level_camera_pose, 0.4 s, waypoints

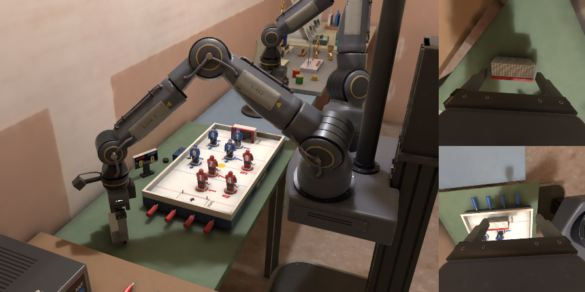R 173 564 1403, 0 100 0, 91 0 -41, 103. L -257 705 890, 0 100 0, -32 0 95, 108. Base. Camera 746, 0 47 88, 100 0 0
R543641601500600500591500459103 L436676473500600500468500595108 B500500500

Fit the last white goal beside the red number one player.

L436677473500600500468500595070
